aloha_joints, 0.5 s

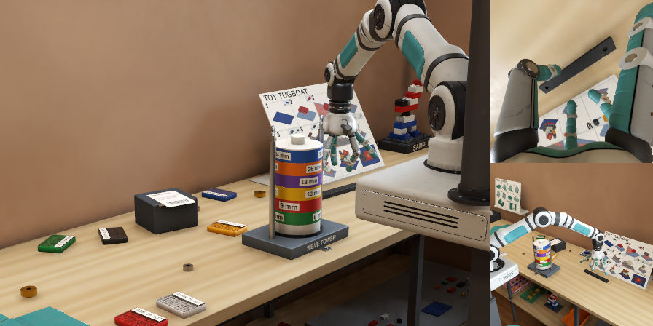R joints 35 57 64 0 58 -29, 625 -387 86, 0 0 -100, 99 -10 0, 64, tips 0 -40 146, 112 -36 130, 23 32 146, -23 32 146, -113 -37 129. Torso joints 653. Base. Camera -638 1409 646, 65 -72 -25, -74 -67 0
[0.602, 1.002, 1.120, 0.002, 1.017, -0.501, 0.40, 0.000, -0.040, 0.146, 0.112, -0.036, 0.130, 0.023, 0.032, 0.146, -0.023, 0.032, 0.146, -0.113, -0.037, 0.129, 0.653, 0.000, 0.000, 0.000]

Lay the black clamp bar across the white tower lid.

[0.598, 1.063, 1.101, -0.003, 0.976, -0.499, 0.34, 0.000, -0.034, 0.146, 0.113, -0.036, 0.129, 0.021, 0.028, 0.146, -0.021, 0.028, 0.146, -0.113, -0.037, 0.130, 0.653, 0.000, 0.000, 0.000]
